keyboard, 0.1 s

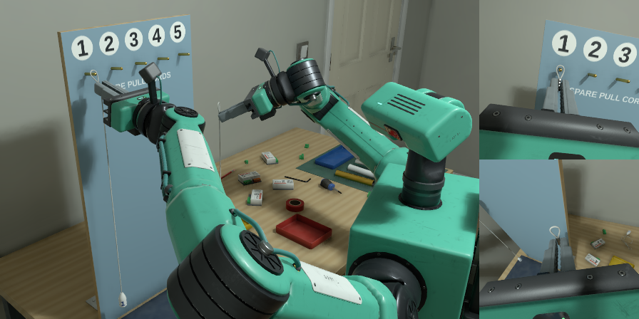R -35 375 1113, -86 47 18, 20 -1 98, 6. L -253 251 902, -75 -20 63, 65 0 76, 6. Base. Camera 1608, 0 40 92, 100 0 0

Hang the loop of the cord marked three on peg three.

L> a3 f1 w3
